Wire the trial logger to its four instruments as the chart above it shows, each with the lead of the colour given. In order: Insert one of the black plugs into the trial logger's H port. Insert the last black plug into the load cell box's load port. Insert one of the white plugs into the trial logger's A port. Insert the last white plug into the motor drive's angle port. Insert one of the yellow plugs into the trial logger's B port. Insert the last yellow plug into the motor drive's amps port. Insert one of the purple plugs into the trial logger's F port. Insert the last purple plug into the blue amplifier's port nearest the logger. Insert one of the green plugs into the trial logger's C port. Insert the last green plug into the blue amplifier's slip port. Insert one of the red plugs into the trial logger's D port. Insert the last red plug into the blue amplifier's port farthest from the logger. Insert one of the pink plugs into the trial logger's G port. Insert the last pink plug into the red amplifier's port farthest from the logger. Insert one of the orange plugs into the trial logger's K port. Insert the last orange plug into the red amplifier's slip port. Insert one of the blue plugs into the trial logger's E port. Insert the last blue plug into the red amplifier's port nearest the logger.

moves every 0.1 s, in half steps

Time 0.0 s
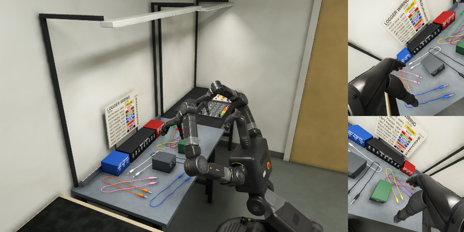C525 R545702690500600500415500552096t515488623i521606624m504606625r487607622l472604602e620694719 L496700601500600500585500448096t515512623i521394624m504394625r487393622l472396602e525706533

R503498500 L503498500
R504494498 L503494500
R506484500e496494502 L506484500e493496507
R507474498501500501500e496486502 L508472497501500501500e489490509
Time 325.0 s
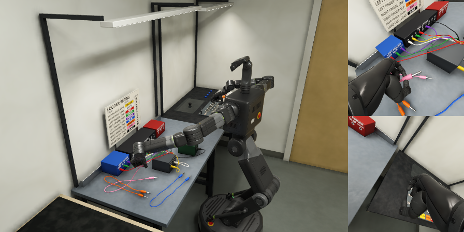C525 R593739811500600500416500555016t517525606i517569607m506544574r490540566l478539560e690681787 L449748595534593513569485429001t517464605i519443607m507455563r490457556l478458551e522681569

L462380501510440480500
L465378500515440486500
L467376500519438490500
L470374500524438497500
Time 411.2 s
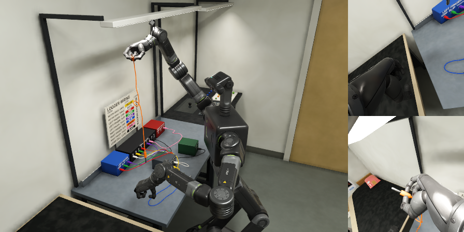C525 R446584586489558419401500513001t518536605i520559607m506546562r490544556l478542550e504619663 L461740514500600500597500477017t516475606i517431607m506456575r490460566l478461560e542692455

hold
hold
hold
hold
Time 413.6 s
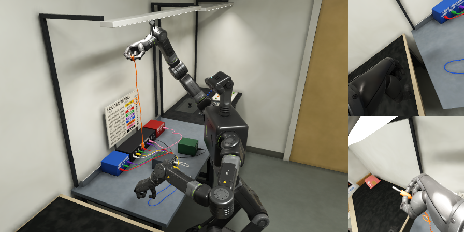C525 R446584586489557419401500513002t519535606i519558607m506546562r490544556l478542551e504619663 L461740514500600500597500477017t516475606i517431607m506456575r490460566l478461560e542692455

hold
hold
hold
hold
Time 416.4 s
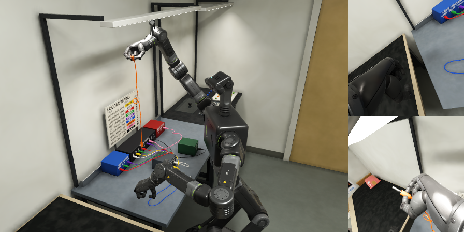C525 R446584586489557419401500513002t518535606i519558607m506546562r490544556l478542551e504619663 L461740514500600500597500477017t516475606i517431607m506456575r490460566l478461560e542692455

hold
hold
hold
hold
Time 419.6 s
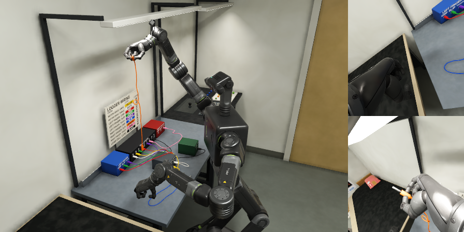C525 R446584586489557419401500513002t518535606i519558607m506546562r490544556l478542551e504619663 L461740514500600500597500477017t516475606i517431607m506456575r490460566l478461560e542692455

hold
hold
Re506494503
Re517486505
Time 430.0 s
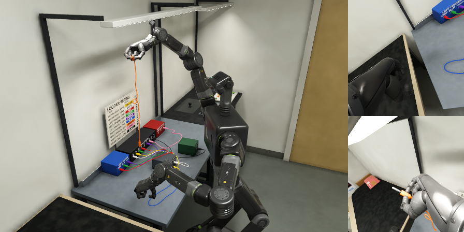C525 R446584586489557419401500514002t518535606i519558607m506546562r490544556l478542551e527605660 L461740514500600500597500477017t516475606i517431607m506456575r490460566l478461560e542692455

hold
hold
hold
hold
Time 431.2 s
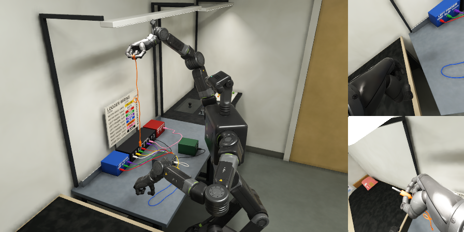C525 R446584594486557419402500517002t518535606i519558607m506546562r490544556l478542551e530605666 L459740522500600500596500473017t516475606i517431607m506456575r490460566l478461560e538692460

B500498499
B500499499
B499498497
B499497495
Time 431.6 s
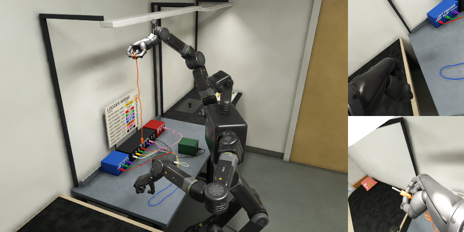C525 R447584594485557420402500518002t518535606i519558607m506546562r490544556l478542551e530605666 L459740523500600500596500473017t516475606i517431607m506456575r490460566l478461560e538692461

B499495494
B498494493
B498493491
B498492490
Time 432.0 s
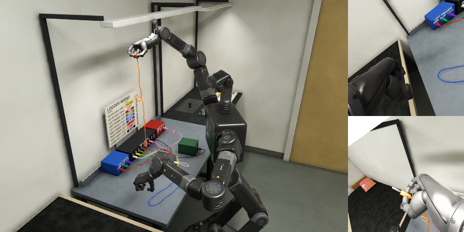C525 R447584600484557420402500520002t518535606i519558607m506546562r490544556l478542551e533605670 L458740528500600500596500471017t516475606i517431607m506456575r490460566l478461560e535692464

B498492490
B497492490
B497491489
R502498504 B497490488
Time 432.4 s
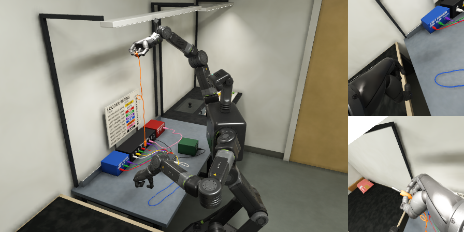C525 R448584606481557420403500523002t518535606i519558607m506546562r490544556l478542551e536605674 L457740534500600500595500468017t516475606i517431607m506456575r490460566l478461560e532692469

B497490487
B497490487
B497490487
B497490487
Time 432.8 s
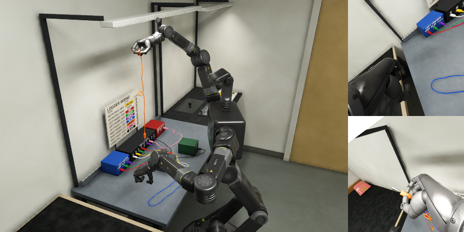C525 R450584616478557421404500526002t518535606i519558607m506546562r490544556l478542551e540605680 L456740543500600500593500464017t516475606i517431607m506456575r490460566l478461560e529692475

B497490487
B497490488
B497490488
B497490488
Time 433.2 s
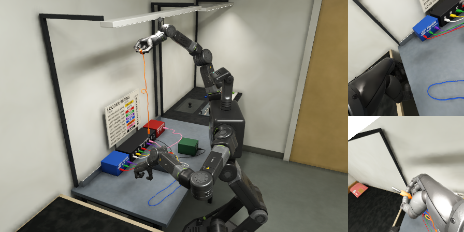C525 R452584626475557422405500531002t518535606i519558607m506546562r490544556l478542551e544605685 L455740553500600500592500460017t516475606i517431607m506456575r490460566l478461560e525692480

B498491489
B498492489
B498492490
B498493491
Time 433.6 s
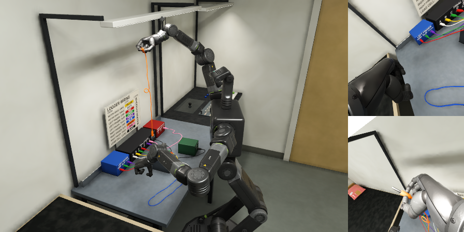C525 R454584633472557423406500534002t518535606i519558607m506546562r490544556l478542551e548605689 L454740560500600500590500457017t516475606i517431607m506456575r490460566l478461560e522692486

B498493492
B498494493
B498495494
B499496495
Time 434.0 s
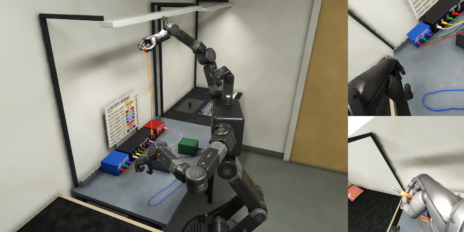C525 R456584638471557423407500536002t518535606i519558607m506546562r490544556l478542551e551605692 L454740565500600500589500455017t516475606i517431607m506456575r490460566l478461560e520692489

B499497496
Rt500508497i502490493
hold
B500500499
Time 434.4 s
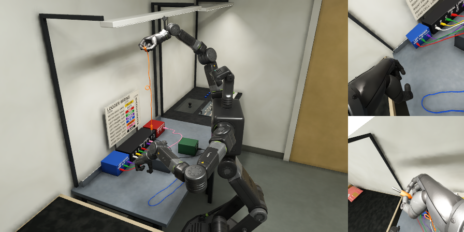C525 R456584640470557424407500536002t517535606i518558607m506546562r490544556l478542551e552605693 L454740567500600500589500455017t516475606i517431607m506456575r490460566l478461560e520692490

hold
B500499499
hold
B500498498
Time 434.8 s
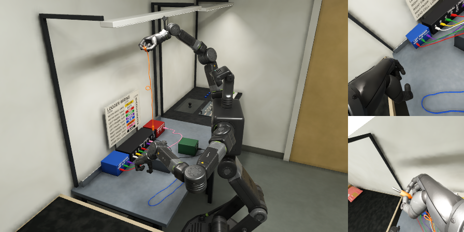C525 R456584640470557424407500537002t517535606i518558607m506546562r490544556l478542551e552605694 L454740567500600500589500454017t516475606i517431607m506456575r490460566l478461560e520692491

B499498497
B499498497
B499497497
B499497497
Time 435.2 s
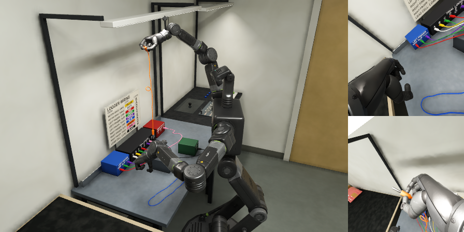C525 R457584642469557424407500537002t517535606i518558607m506546562r490544556l478542551e553605695 L454740569500600500589500454017t516475606i517431607m506456575r490460566l478461560e519692492

B499497497
B499497496
B499496495
B499496495
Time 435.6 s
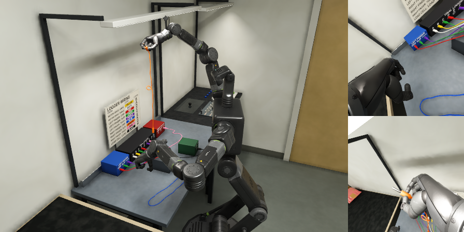C525 R458584645468557424408500539002t517535606i518558607m506546562r490544556l478542551e555605696 L454740572500600500588500453017t516475606i517431607m506456575r490460566l478461560e518692494

B499496495
B499496494
B499495494
B499495494
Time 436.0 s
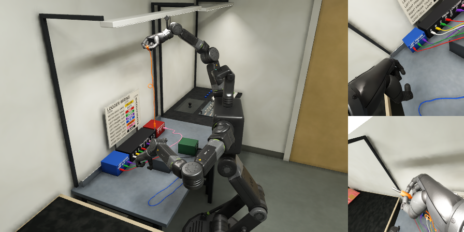C525 R459584649467557425408500540002t517535606i518558607m506546562r490544556l478542551e557605698 L454740576500600500587500451017t516475606i517431607m506456575r490460566l478461560e517692497

B498495494
B498495494
B499495494
B499495494
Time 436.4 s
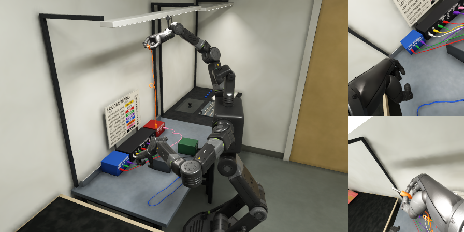C525 R461584653466557426409500542002t517535606i518558607m506546562r490544556l478542551e559605701 L454740580500600500586500450017t516475606i517431607m506456575r490460566l478461560e515692500

B498495493
B498495493
B499495494
B499495494
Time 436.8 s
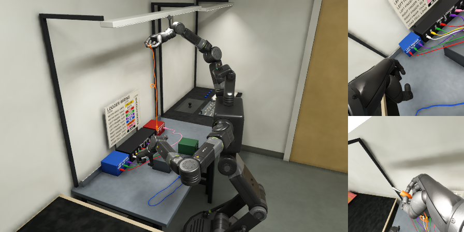C525 R462584657464557426410500543002t517535606i518558607m506546562r490544556l478542551e562605703 L455740584500600500585500448017t516475606i517431607m506456575r490460566l478461560e514692503

B498495493
B498495493
B499495494
B499495494
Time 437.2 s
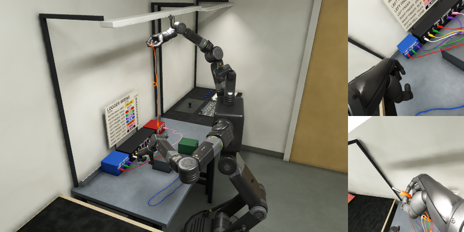C525 R464584661463557427411500545002t517535606i518558607m506546562r490544556l478542551e564605705 L455740589500600500584500446017t516475606i517431607m506456575r490460566l478461560e513692507

B498495494
B498495494
B499495494
B499496495
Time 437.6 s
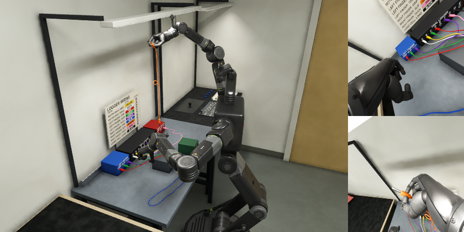C525 R466584666461557428412500547002t517535606i518558607m506546562r490544556l478542551e567605707 L455740593500600500583500445017t516475606i517431607m506456575r490460566l478461560e512692510

B499496495
B499496495
B499496496
B499497496
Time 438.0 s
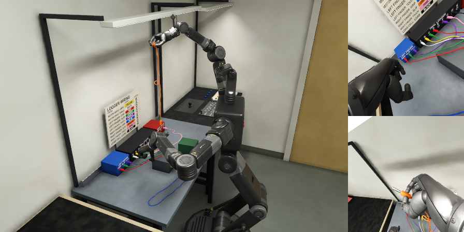C525 R467584669460557428412500548002t517535606i518558607m506546562r490544556l478542551e569605709 L456740597500600500582500443017t516475606i517431607m506456575r490460566l478461560e511692512

B499497496
B499497496
B499498497
B500498498
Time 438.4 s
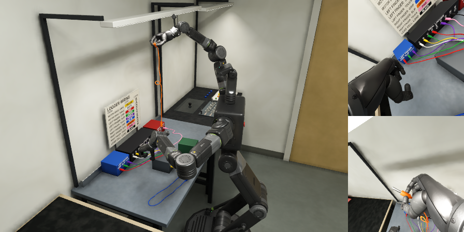C525 R468584671460557429413500549002t517535606i518558607m506546562r490544556l478542551e570605710 L456740599500600500582500443017t516475606i517431607m506456575r490460566l478461560e510692514

B500498498
hold
B499499499
hold
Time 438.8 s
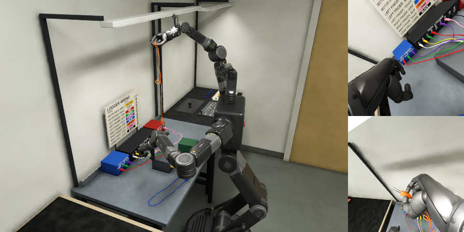C525 R469584672459557429413500550002t517535606i518558607m506546562r490544556l478542551e571605711 L456740600500600500582500442017t516475606i517431607m506456575r490460566l478461560e510692515

B500500499
B499494492
B495482477
B490470462
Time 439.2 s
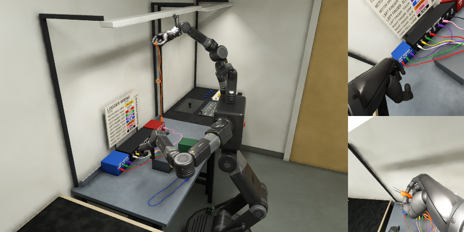C525 R470584676457558431415500552002t517535606i518558607m506546562r490544556l478542551e575605714 L456741605500600501580500440017t516475606i517431607m506456575r490460566l478461560e508692520

B488465456
B490470463
B495483479
hold
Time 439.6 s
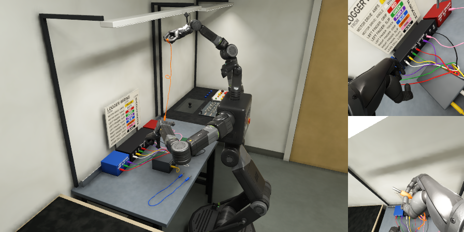C525 R488584705449556434421500561002t517535606i518558607m506546562r490544556l478542551e592605725 L465739633499600499573500431017t516475606i517431607m506456575r490460566l478461560e504692539

Rt501510496i503488492
Rt501509496i502489492
Rt501508497i502490493
hold
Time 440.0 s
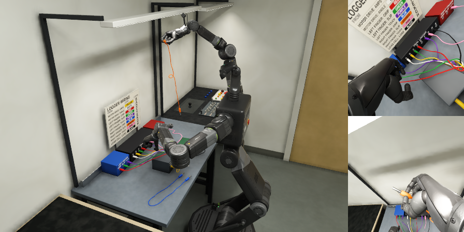C525 R483584697450558435421500561002t517535606i518558607m506546562r490544556l478542551e591605724 L461741628500600501573500432017t516475606i517431607m506456575r490460566l478461560e504692538

hold
hold
hold
hold
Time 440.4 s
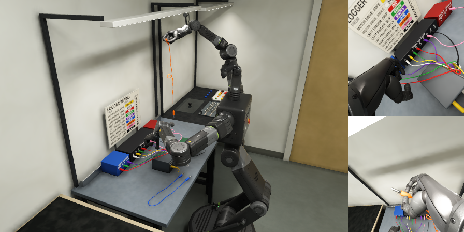C525 R485584701450557435421500561002t517535606i520558607m506546562r490544556l478542551e591605724 L463740631500600500573500432017t516475606i517431607m506456575r490460566l478461560e504692538

hold
hold
hold
hold
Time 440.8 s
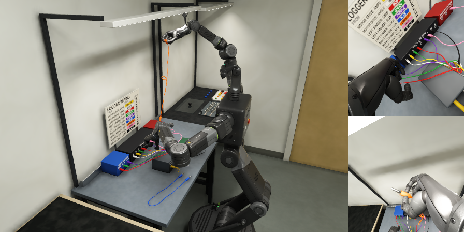C525 R484584699450557435421500561002t517535606i520558607m506546562r490544556l478542551e591605724 L462740630500600500573500432017t516475606i517431607m506456575r490460566l478461560e504692538

hold
hold
hold
hold
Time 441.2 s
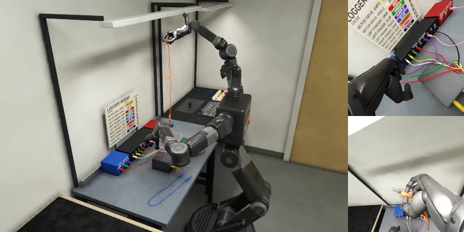C525 R484584699450557435421500561002t517535606i520558607m506546562r490544556l478542551e591605724 L462740630500600500573500432017t516475606i517431607m506456575r490460566l478461560e504692538

hold
R512502511500498500500
R524506521501496499500e510512533
R542512537501492496500e517522556
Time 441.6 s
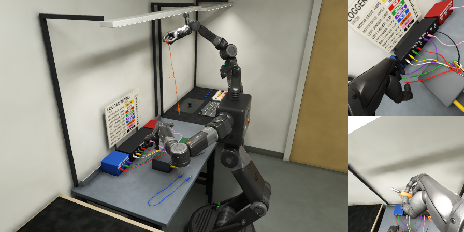C525 R486585701451558435420500560002t517535606i520558607m506546562r490544556l478542551e592606727 L462740630500600500573500432017t516475606i517431607m506456575r490460566l478461560e504692538

R555518550503490494500e523530570
R571522561503486494500e530540581
R580526569504484493500t502508496e527550586
R586530575502482491500t502511495i501488492e523560585
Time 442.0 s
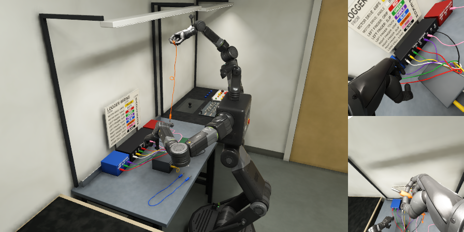C525 R497589710458560432416502554002t517535606i520558607m506546562r490544556l478542551e598614743 L462740630500600500573500432017t516475606i517431607m506456575r490460566l478461560e504692538

R585530573505482491500t502513493i501486490e518560576
R585530573505482491500t503515492i502484489e513562569
R584528571505482491500t503517491i502482487e514556556
R582532571505482491500t503519489i503481485e525548544
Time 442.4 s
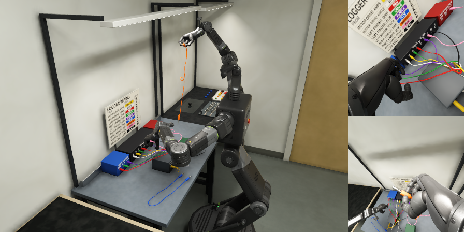C525 R517596727471565429410506542001t519536605i519558607m506546562r490544556l478542551e602626758 L462740630500600500573500432017t516475606i517431607m506456575r490460566l478461560e504692538

R577538567505482491500t503520488i505480485e533542535
R571548559504484493500e537546533
R561564549505488494500t502520488e540554536
R546580539505492494500e546564536
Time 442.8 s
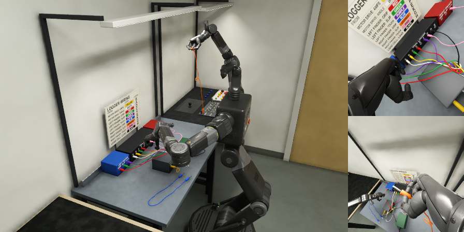C525 R532607740481568429406509533001t519536605i518558607m506546562r490544556l478542551e609636765 L463740630500600500573500432017t516475606i517431607m506456575r490460566l478461560e504692538

R536594532503494494500e546570536
R528604525501494496500e547576532
R525604523503496497500
R518604519506500497500
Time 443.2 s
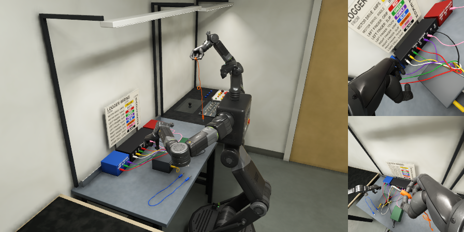C525 R538624745485569429405510530001t519536605i518558607m506546562r490544556l478542551e619652772 L463740630500600500573500432017t516475606i517431607m506456575r490460566l478461560e504692538

R508600515507504495500
R488592505511510497500
R466582493518518498500
R441572482524528497500
